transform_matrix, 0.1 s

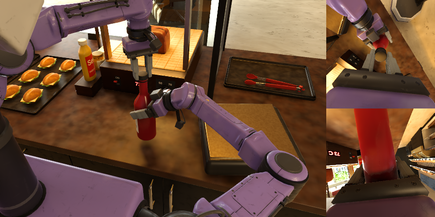R 557 11 166, 12 86 -49, -99 13 0, 78. L 554 -6 313, 0 0 -100, -64 77 0, 33. Camera -86 -266 728, 74 22 -63, 28 -96 -1
right matrix: -0.063 -0.991 0.119 0.557 -0.486 0.134 0.864 0.011 -0.872 -0.003 -0.490 0.166; gripper: 0.078
left matrix: -0.771 -0.637 0.003 0.554 -0.637 0.771 0.001 -0.006 -0.003 -0.001 -1.000 0.313; gripper: 0.033

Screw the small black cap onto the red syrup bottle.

right matrix: -0.064 -0.991 0.118 0.555 -0.483 0.134 0.865 0.011 -0.873 -0.002 -0.487 0.169; gripper: 0.067
left matrix: -0.843 -0.538 0.003 0.552 -0.538 0.843 0.001 -0.006 -0.003 -0.001 -1.000 0.311; gripper: 0.025
